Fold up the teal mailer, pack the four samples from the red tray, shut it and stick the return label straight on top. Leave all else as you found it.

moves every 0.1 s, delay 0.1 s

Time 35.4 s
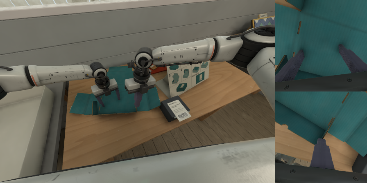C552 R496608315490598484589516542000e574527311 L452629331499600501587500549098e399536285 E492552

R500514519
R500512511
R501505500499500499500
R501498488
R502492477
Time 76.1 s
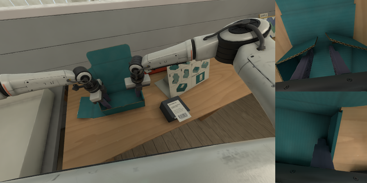C552 R497622339501599512597496522000e561524311 L451629326519598505478499598044e386537275 E492552

R506502504499501498500 L484523492
R503508502497501496500 L486523492
R497510500497500497500 L487523492
R491510498497500499500 L488523493
R485505496497500505500
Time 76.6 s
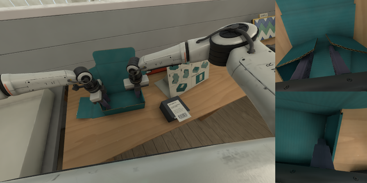C552 R496626339506599509597492521000e556527312 L449629326516599504478500597044e387537276 E492552

R482498497497499512500
R483493498497498516500
R486492499496498517500
R491492500497499518500
R497492501499499518500
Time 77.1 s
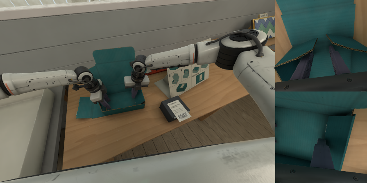C552 R489622337478597503595521523000e569530311 L449629326515599504478500597044e387537276 E492552

R500493501499498517500
R501493501499498514500
R500497502500499508500
R499500502
hold
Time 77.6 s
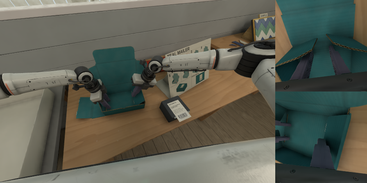C552 R489619337458591502588540525000e582534308 L449629326515599504478500597044e387537276 E492552

L493521494
R501501502
R508499504500501498500
R516498507501501494500
R519500509502501488500
R518504509503502484500e482482506
